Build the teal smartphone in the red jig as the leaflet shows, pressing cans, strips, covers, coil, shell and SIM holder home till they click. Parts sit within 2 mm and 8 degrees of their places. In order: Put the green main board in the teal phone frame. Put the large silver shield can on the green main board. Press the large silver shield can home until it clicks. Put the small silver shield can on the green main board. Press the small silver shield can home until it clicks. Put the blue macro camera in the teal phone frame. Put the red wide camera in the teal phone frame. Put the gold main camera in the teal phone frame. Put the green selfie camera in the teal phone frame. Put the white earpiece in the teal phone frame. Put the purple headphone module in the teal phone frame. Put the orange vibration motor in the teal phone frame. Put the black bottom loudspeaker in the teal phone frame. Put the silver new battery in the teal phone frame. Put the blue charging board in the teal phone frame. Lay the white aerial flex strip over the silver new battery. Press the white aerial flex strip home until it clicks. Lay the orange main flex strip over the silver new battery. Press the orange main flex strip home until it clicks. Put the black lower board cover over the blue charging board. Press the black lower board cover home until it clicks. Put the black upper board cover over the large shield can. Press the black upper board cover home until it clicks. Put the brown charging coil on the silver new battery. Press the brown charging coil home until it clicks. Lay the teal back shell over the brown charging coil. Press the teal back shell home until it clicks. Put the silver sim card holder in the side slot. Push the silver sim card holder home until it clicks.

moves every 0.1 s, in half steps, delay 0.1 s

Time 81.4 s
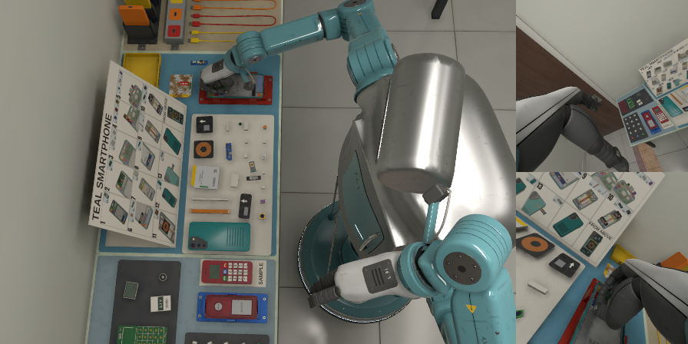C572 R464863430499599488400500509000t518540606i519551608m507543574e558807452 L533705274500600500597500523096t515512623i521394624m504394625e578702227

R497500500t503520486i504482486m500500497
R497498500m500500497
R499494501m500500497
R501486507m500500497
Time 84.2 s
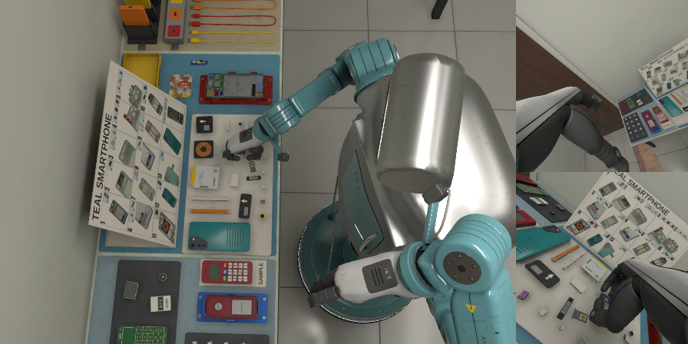C572 R485855371500599488400499499007t517532606i518563608m506543574e560828426 L533705274500600500597500523096t515512623i521394624m504394625e578702227

R533514411499496499500
R529514416
R526514428500496500500
R521516440
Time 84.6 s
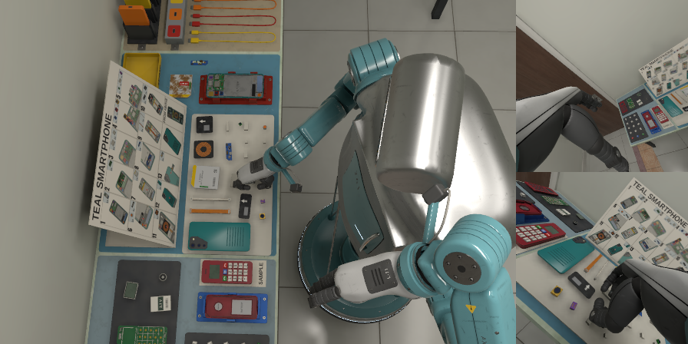C572 R492858352501599488400500496007t517532606i518563608m506543574e560833412 L533705274500600500597500523096t515512623i521394624m504394625e578702227

R516516455500496500500
R513518467
R508516482
R503512492
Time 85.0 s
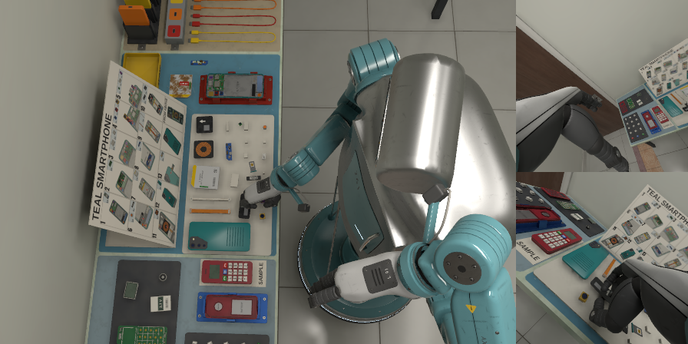C572 R495861342501599489400500494007t517532606i518563608m506543574e562834407 L533705274500600500597500523096t515512623i521394624m504394625e578702227

hold
hold
hold
R502506493
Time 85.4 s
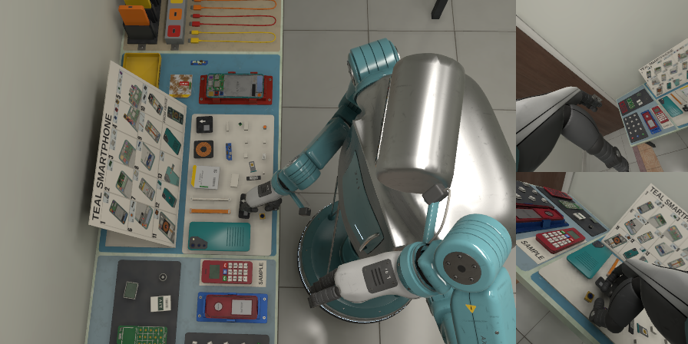C572 R495862342501599488400500494007t517532606i518563608m506543574e562834406 L533705274500600500597500523096t515512623i521394624m504394625e578702227

R502514485499500501500
R501520483
R501524489
R500518494
